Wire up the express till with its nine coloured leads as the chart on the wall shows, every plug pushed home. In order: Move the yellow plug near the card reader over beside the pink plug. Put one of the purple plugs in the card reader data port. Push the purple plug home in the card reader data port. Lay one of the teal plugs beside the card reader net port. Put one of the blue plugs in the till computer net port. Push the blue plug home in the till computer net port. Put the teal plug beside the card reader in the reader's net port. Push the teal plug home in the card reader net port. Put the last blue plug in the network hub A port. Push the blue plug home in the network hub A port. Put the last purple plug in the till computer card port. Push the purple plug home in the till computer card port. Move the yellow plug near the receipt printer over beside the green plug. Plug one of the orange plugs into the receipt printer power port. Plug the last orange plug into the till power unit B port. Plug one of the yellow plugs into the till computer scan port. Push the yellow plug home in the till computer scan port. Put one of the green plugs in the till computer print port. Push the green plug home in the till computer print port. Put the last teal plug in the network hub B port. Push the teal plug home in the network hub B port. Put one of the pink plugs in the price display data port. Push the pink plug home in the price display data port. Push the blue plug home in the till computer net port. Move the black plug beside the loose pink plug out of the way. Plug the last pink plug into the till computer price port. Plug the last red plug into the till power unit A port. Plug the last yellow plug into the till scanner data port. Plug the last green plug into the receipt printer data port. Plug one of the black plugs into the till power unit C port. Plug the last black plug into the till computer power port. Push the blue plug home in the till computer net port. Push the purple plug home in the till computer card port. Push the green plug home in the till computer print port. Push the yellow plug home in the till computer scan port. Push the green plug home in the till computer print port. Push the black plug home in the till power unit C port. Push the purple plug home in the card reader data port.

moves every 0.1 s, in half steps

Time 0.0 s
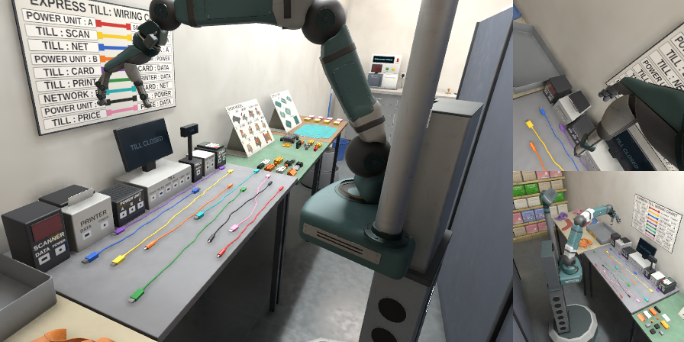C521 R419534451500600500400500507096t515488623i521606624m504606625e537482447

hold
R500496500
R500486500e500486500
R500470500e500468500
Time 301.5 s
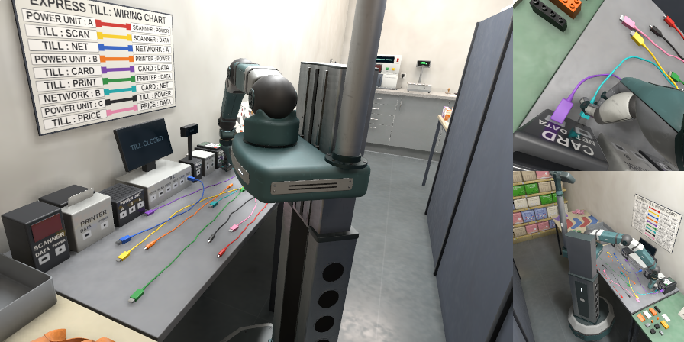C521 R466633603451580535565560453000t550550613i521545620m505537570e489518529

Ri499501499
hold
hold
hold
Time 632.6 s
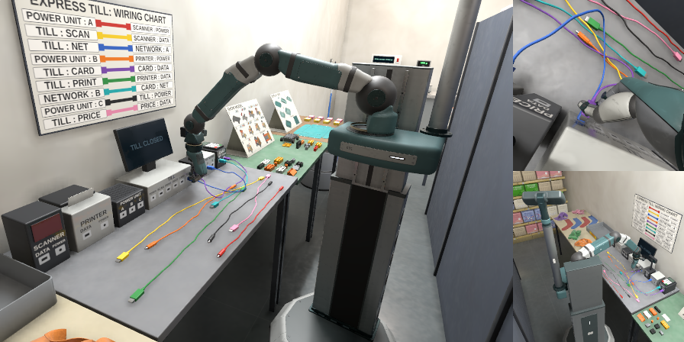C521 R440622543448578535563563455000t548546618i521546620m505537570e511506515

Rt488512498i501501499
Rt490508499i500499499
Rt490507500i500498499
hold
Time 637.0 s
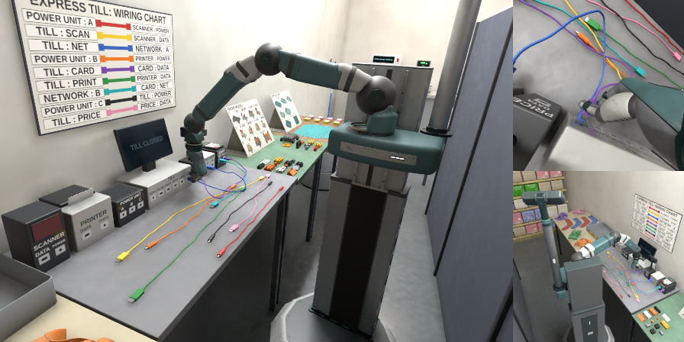C521 R440622543448578535563563455000t547547618i520549621m505537570e511506515

hold
hold
Ri500491495
Ri499488493
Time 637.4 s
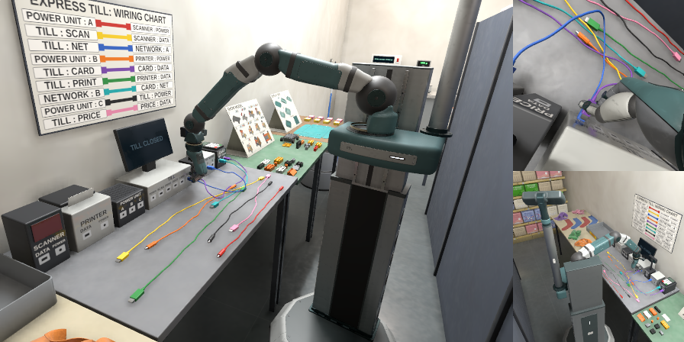C521 R440622543448578535563563455000t548547618i521548620m505537570e511506515

hold
Rt488508500i499493496
Rt488510499i500502501
Rt490507500i502508505
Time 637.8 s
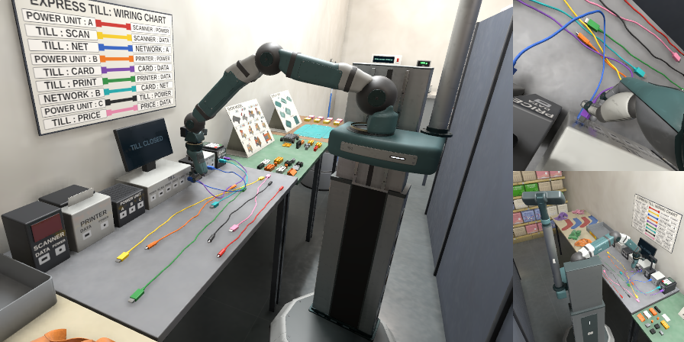C521 R440621543448578535563563455000t544550618i519536613m505537570e511505515

hold
Rt495500502
Rt494500502
Rt492502501
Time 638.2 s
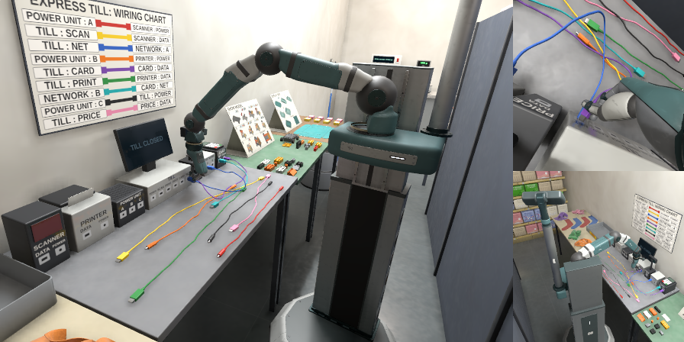C521 R440621543448578535563563455000t543552618i520537614m505537570e511505515

Rt491503501
hold
hold
R501500498
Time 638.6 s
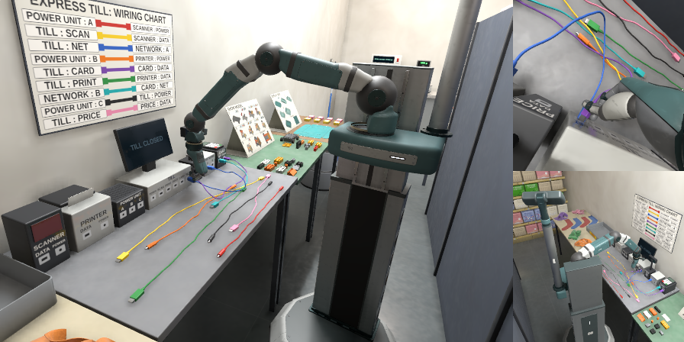C521 R440621544448578535563563455000t542553618i520537614m505537570e511505515

R503494497
hold
hold
hold
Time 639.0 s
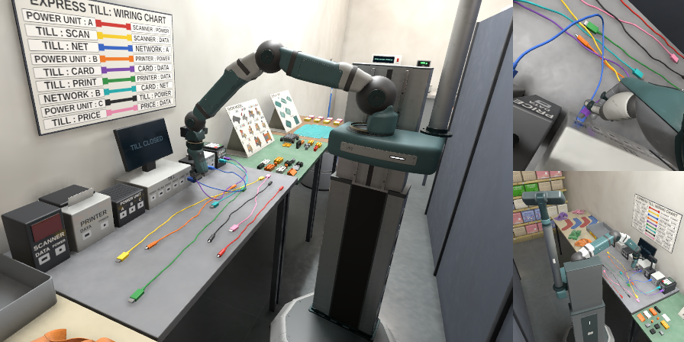C521 R441620543448578535563563455000t540556618i520540616m505537570e512504515

R507502494
R513504486500502500500
R513508478500504500500
R509512471500506498500
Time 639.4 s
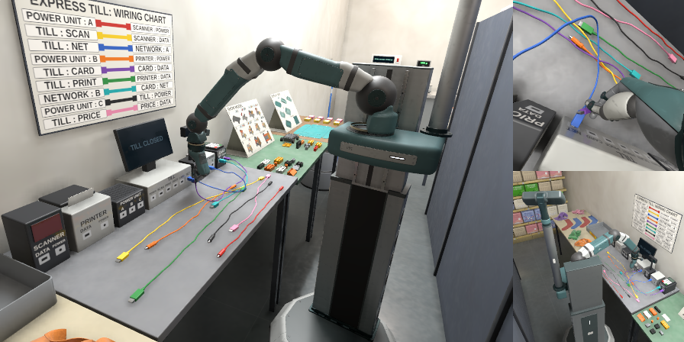C521 R443621540449578536563563453000t539557617i521541617m505537570e512502513

R508514465500508498500t496496503i501503502
R509516463500508498500
R512514464500508498500t496498502i501503502
R511514462500508498500i501504502
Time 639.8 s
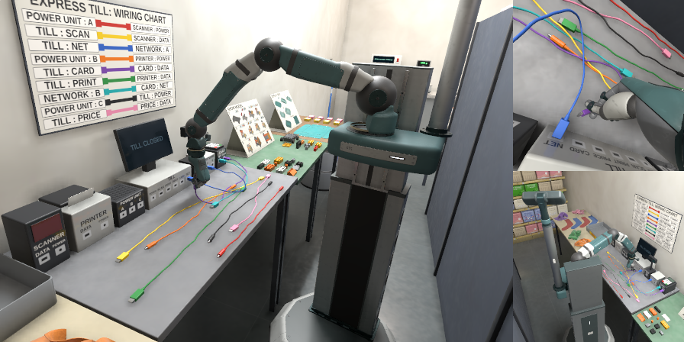C521 R445624533452579538561561450000t538556618i521541617m505537570e511502510

R509514463500510498500
R510516465500508498500
R508518473500506498500
R506518482500504498500
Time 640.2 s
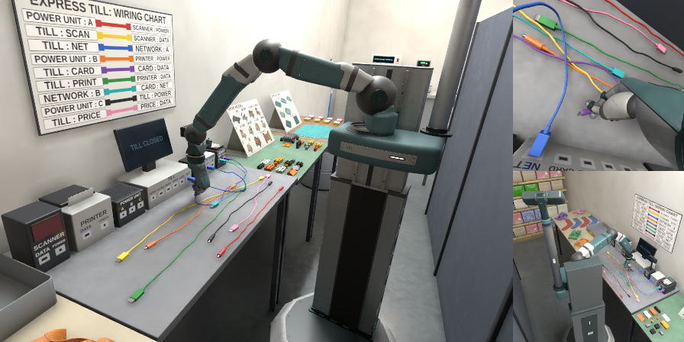C521 R447628526456580541558560446000t537557618i521541617m505537570e510503506

R502518491
R501516496
R502512500
hold
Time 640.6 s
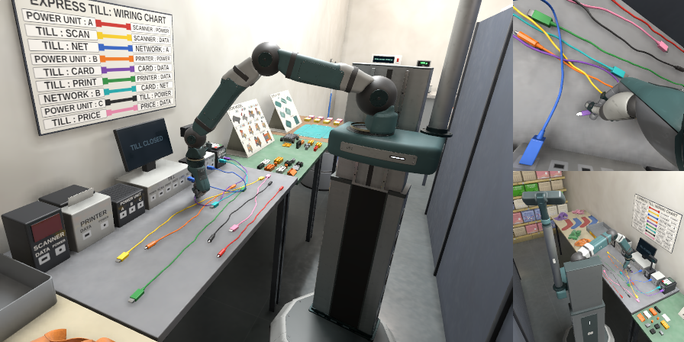C521 R447630525456580541558560445000t537555619i520539615m505537570e509505505

hold
hold
Rt507500499
hold
hold
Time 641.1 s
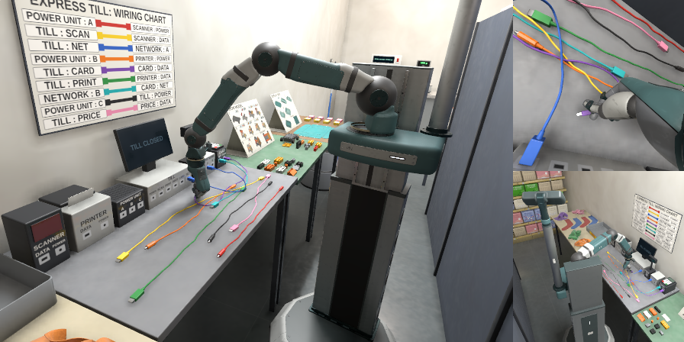C521 R447631525456580541558560445000t542555618i520539615m505537570e509505505

Rt506500498
Rt507500498
hold
Rt505500498
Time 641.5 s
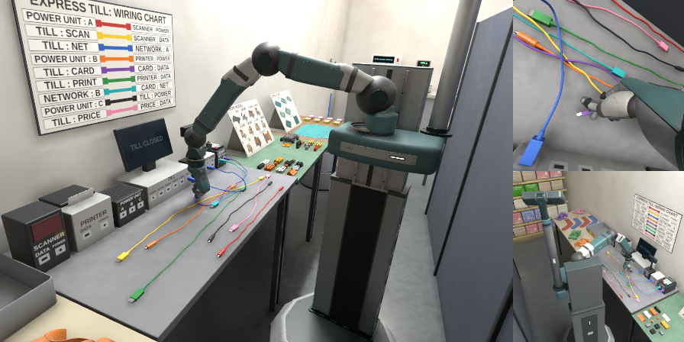C521 R447631525456580541558560445000t549555616i520538615m505537570e509505505

Rt505501498
Rt505501498
Rt505501498
Rt505501498
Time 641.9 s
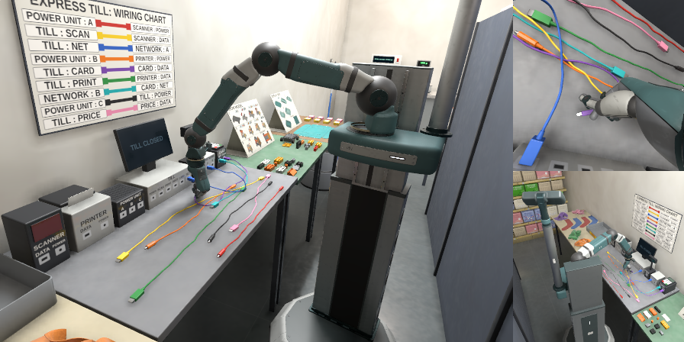C521 R447631525456580541558560445000t554556614i520538615m505537570e509505505

Rt505500498
R500502500t507501497
R500492500
R500480500
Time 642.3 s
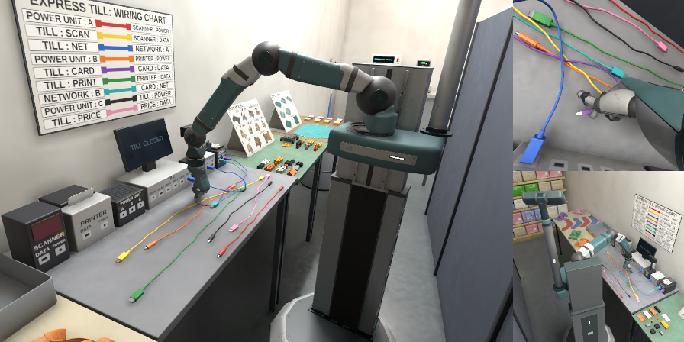C521 R447629525456580541558560445000t562557611i521542617m505537570e509505505

R499474494500504500500
R495472487500506500500
R490474478500508500500
R487474472500510500500
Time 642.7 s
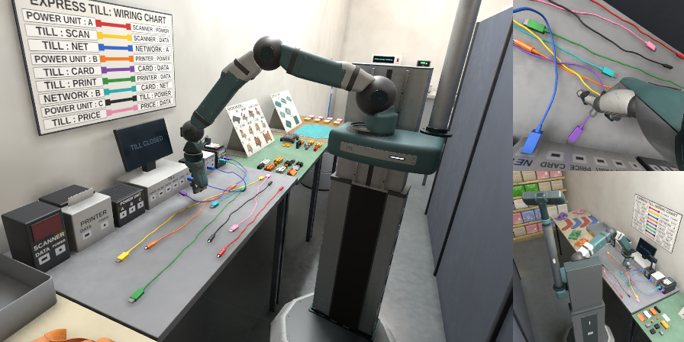C521 R446624521458580543555560443000t563557611i522545619m505537570e510501503

R487474472500512500500
R488478476500510500500
R492488485500506500500
hold
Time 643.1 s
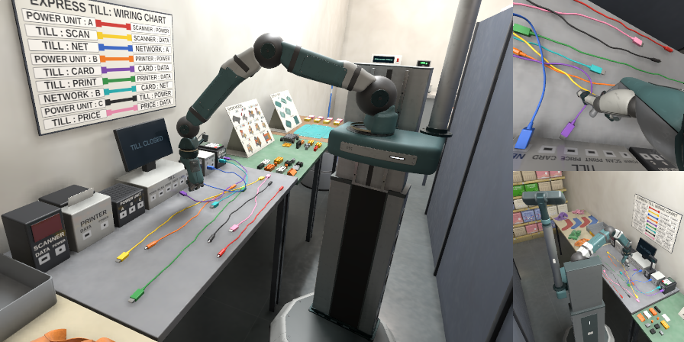C521 R444620517461580546552560439000t563557611i522545619m505537570e510499500

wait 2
Rt491496503i499500501
hold
Rt492497502
hold
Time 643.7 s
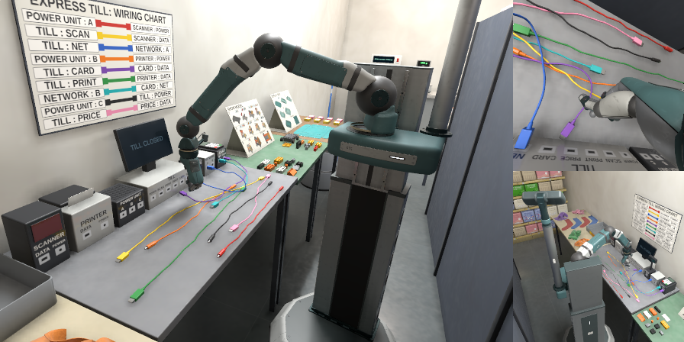C521 R444620517461580546552560439000t555554613i521545620m505537570e510499500

hold
hold
hold
hold
hold
Rt499503498
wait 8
R488508511500498500500
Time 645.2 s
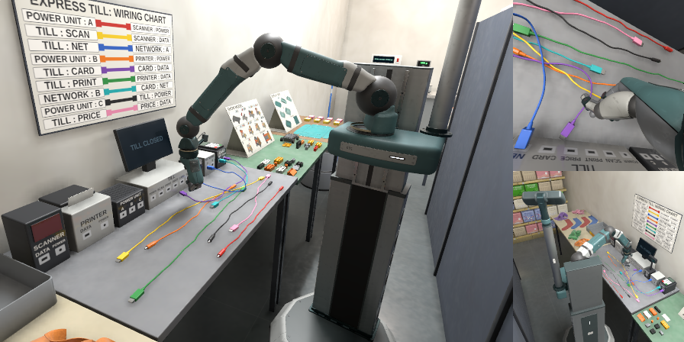C521 R444620517461580546552560439000t553556611i521545620m505537570e510499500

R473516523500496500500
R463524532500496500500
R459528535500496500500
R459528535500494500500
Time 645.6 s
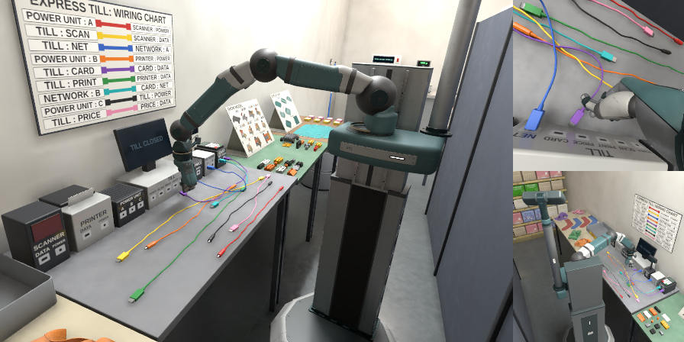C521 R437625523460580545554560441000t553556611i521545620m505537570e508510504

R463526532500494500500
R471526526500496502500
R482526517
R492524508
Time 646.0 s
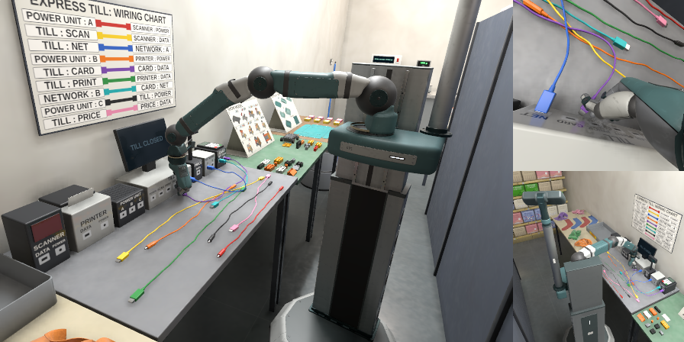C521 R430630529458580543556560442000t553556611i521545620m505537570e506523506

R499522502500498500500
R500514500
Rt499500500i500502500
Rt498501498i500503500
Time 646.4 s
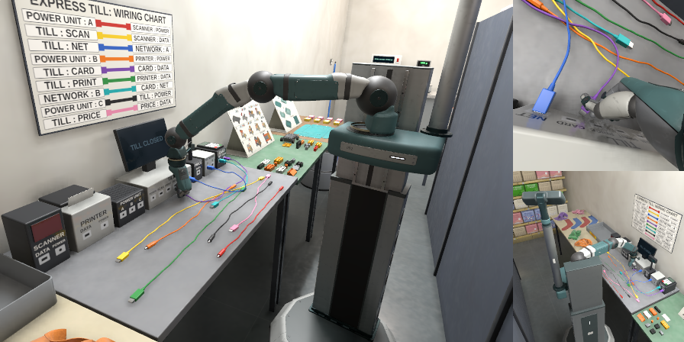C521 R430633529458580543556560443000t553556611i520545619m505537570e506526506

Rt499497499i500503500
Rt500495500i500503501
Rt500497501i500500501
R502502501t500501500i500498500
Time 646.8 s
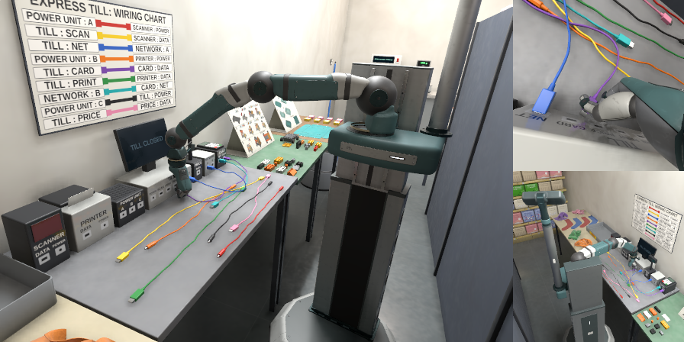C521 R430633529458580543556560443000t553553610i520546619m505537570e506526506

Rt499506498
R500502502t499507498
R500502502t499507497
Rt499507497i500500501
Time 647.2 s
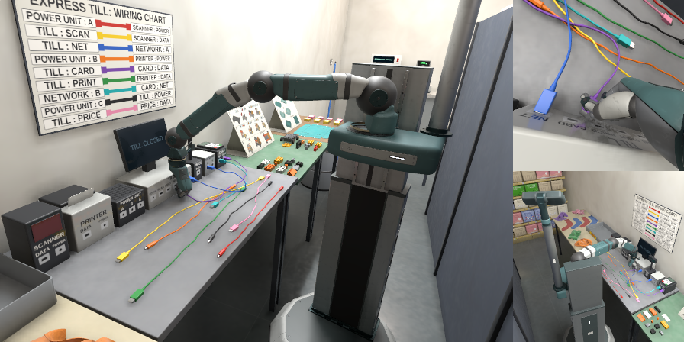C521 R430633530458580543556560443000t553556610i520544619m505537570e506526507

Rt499505498i500502501
R502504500
Rt496502500
Rt497500501i500502500
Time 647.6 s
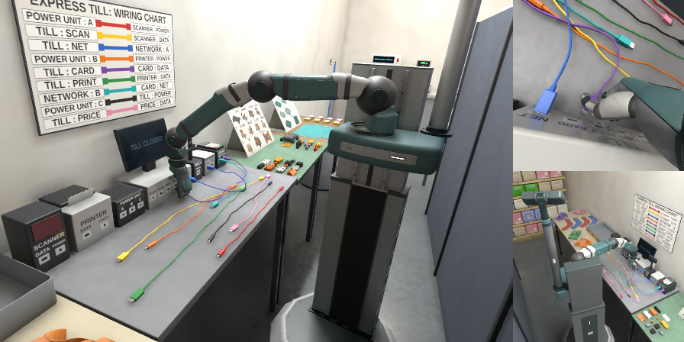C521 R430633530458580543556560443000t553556610i520545620m505537570e506526507

Rt497498502
Rt498498502i500501500
Rt498497502i500499500
Ri500498500
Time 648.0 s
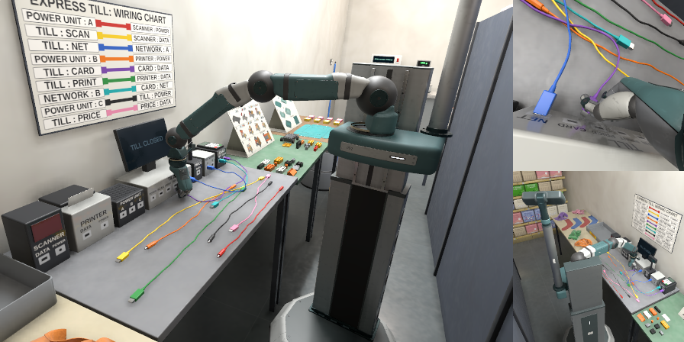C521 R431633530458580543556560443000t553555611i520546619m505537570e506526507

hold
Rt498499501i500498500
Rt498501501i500499500
Rt497503500i501500500
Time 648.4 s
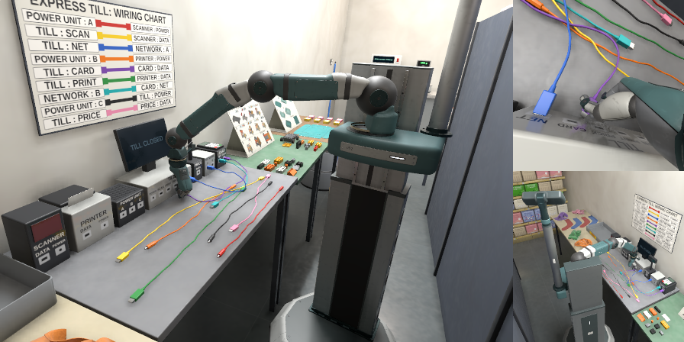C521 R431633530458580543556560443000t552553611i520544620m505537570e506526507

Rt497504499i501502500
Rt497504499
Rt497504499
Ri500502501
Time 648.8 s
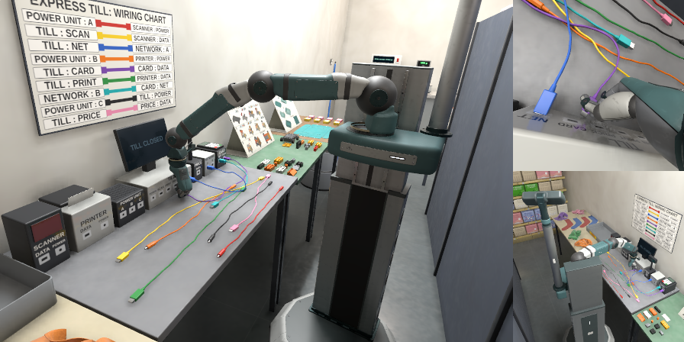C521 R431633530458580543556560443000t553554611i521545619m505537570e506526507

hold
hold
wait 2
Ri500500501
Ri500499500
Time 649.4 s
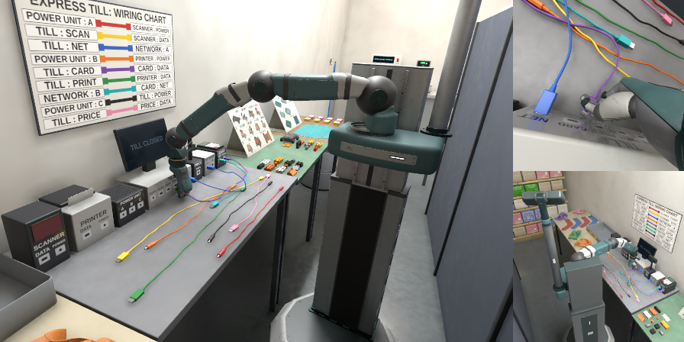C521 R431633530458580543556560443000t552554611i521546620m505537570e506526507

hold
hold
R503496495t498502500
R506486492i500501500
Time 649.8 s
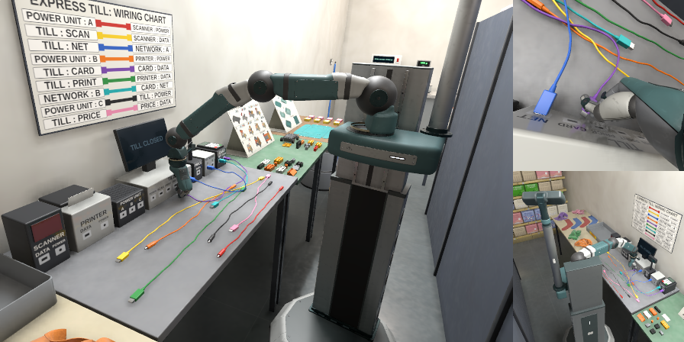C521 R431633529458580543556560443000t552555611i521545620m505537570e506525506

R505472497i500502500
R507464502500498500500
R509462512500492500500
R513464519500488500500
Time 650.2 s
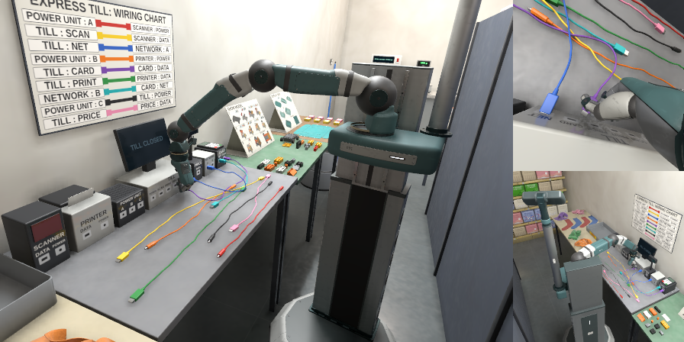C521 R432626530457580542558560445000t552555611i521546620m505537570e507516507

R517464529500484500500i500499500
R520466532500482500500i499498500
R519476534500480500500
R517488535500480500500
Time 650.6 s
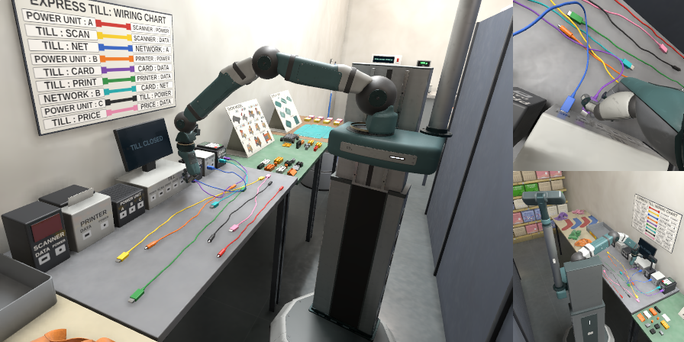C521 R436620536451580536564560453000t552556611i520545620m505537570e510507511

R515498535500480498500i500501500
R513502536500480500500
R507508527500486500500
R500510515500492500500
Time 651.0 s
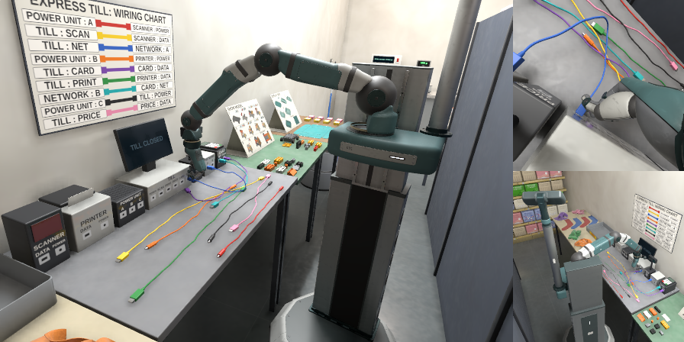C521 R439620543447580529570560462000t551556611i520545620m505537570e511506515

R498508507
hold
hold
hold
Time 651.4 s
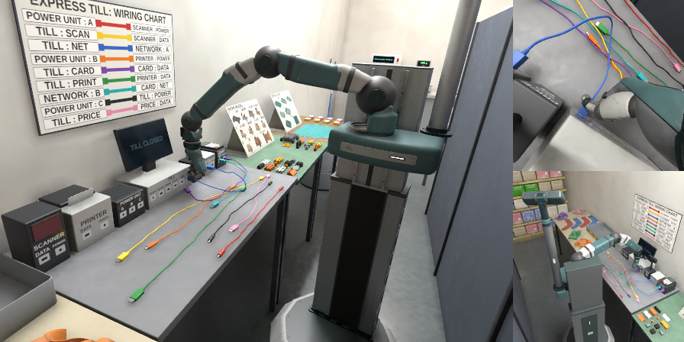C521 R438621544447580528571560463000t551556611i520546620m505537570e511508515

R505490497
R509480496500498500500
R507482496
hold
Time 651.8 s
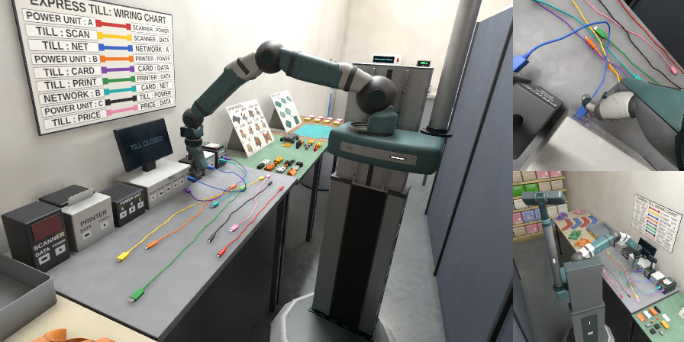C521 R440618543446580528571560463000t551556611i520546620m505537570e512504515

hold
hold
R511494495500502500500
R522490488
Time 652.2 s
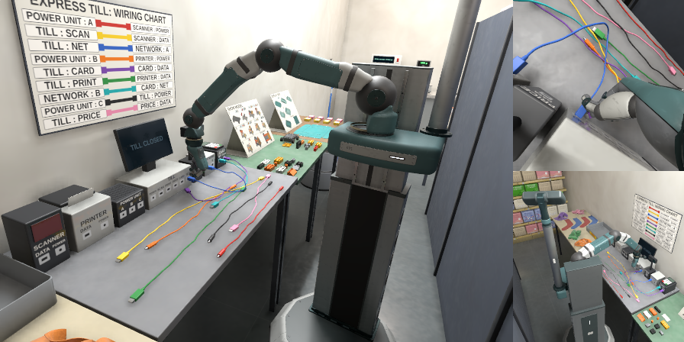C521 R441617542447580528571560463000t551556611i520546620m505537570e512503515

R515494478500510500500
R498500468500518500500
R485506456500528500500
R479510448500536500500
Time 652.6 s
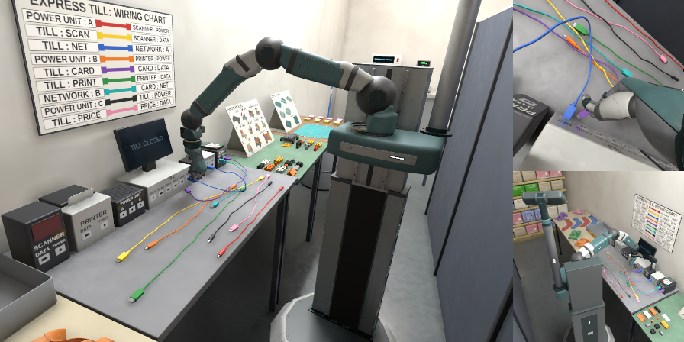C521 R440618535452580536564560452000t551556611i520546620m505537570e511501511

R478510444500538500500
R476508444500538500500
R477508450500534500500
R482508459500528500500
